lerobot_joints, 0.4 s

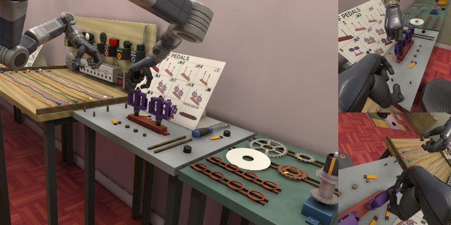R joints 8 68 -90 54 109 -69 -83, 466 56 133, 0 0 -100, -50 86 0, 7, tips 17 31 106, 18 63 108, 6 43 74, -10 40 66, -21 39 60. L joints 74 26 -49 93 68 -108 -38, 369 263 179, -32 -34 -88, -72 69 0, 14, tips 18 -27 106, 17 -67 108, 6 -44 74, -10 -40 66, -21 -39 60. Torso joints 693. Base. Camera -260 -757 390, 72 63 -30, 68 -73 9
{"right_j1.pos": 7.8, "right_j2.pos": 68.0, "right_j3.pos": -89.9, "right_j4.pos": 54.4, "right_j5.pos": 109.3, "right_j6.pos": -69.1, "right_j7.pos": -83.0, "right_grip.pos": 7, "right_thumb_x.pos": 17.2, "right_thumb_y.pos": 31.1, "right_thumb_z.pos": 106.2, "right_index_x.pos": 18.0, "right_index_y.pos": 62.7, "right_index_z.pos": 108.1, "right_middle_x.pos": 6.4, "right_middle_y.pos": 43.0, "right_middle_z.pos": 73.6, "right_ring_x.pos": -10.0, "right_ring_y.pos": 39.9, "right_ring_z.pos": 66.0, "right_little_x.pos": -21.1, "right_little_y.pos": 38.8, "right_little_z.pos": 59.7, "left_j1.pos": 73.8, "left_j2.pos": 26.1, "left_j3.pos": -49.0, "left_j4.pos": 93.2, "left_j5.pos": 68.2, "left_j6.pos": -107.9, "left_j7.pos": -38.5, "left_grip.pos": 14, "left_thumb_x.pos": 17.6, "left_thumb_y.pos": -26.8, "left_thumb_z.pos": 106.4, "left_index_x.pos": 17.2, "left_index_y.pos": -67.3, "left_index_z.pos": 107.7, "left_middle_x.pos": 6.3, "left_middle_y.pos": -43.7, "left_middle_z.pos": 73.7, "left_ring_x.pos": -10.1, "left_ring_y.pos": -40.2, "left_ring_z.pos": 65.7, "left_little_x.pos": -21.1, "left_little_y.pos": -39.2, "left_little_z.pos": 59.9, "t1.pos": 692.7, "forward.pos": 0.0, "left.pos": 0.0, "turn_left.pos": 0.0}

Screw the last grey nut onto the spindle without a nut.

{"right_j1.pos": -3.6, "right_j2.pos": 70.4, "right_j3.pos": -88.3, "right_j4.pos": 38.2, "right_j5.pos": 112.5, "right_j6.pos": -85.3, "right_j7.pos": -108.1, "right_grip.pos": 0, "right_thumb_x.pos": 17.2, "right_thumb_y.pos": 36.1, "right_thumb_z.pos": 106.2, "right_index_x.pos": 19.1, "right_index_y.pos": 54.4, "right_index_z.pos": 108.3, "right_middle_x.pos": 6.3, "right_middle_y.pos": 43.3, "right_middle_z.pos": 73.3, "right_ring_x.pos": -10.1, "right_ring_y.pos": 40.0, "right_ring_z.pos": 65.5, "right_little_x.pos": -20.8, "right_little_y.pos": 38.7, "right_little_z.pos": 59.7, "left_j1.pos": 73.8, "left_j2.pos": 26.0, "left_j3.pos": -49.1, "left_j4.pos": 93.3, "left_j5.pos": 68.1, "left_j6.pos": -107.9, "left_j7.pos": -38.4, "left_grip.pos": 14, "left_thumb_x.pos": 17.5, "left_thumb_y.pos": -26.9, "left_thumb_z.pos": 106.4, "left_index_x.pos": 17.8, "left_index_y.pos": -67.3, "left_index_z.pos": 107.5, "left_middle_x.pos": 6.3, "left_middle_y.pos": -44.1, "left_middle_z.pos": 73.5, "left_ring_x.pos": -10.1, "left_ring_y.pos": -40.3, "left_ring_z.pos": 65.5, "left_little_x.pos": -21.1, "left_little_y.pos": -39.4, "left_little_z.pos": 59.6, "t1.pos": 692.8, "forward.pos": 0.0, "left.pos": 0.1, "turn_left.pos": 0.0}
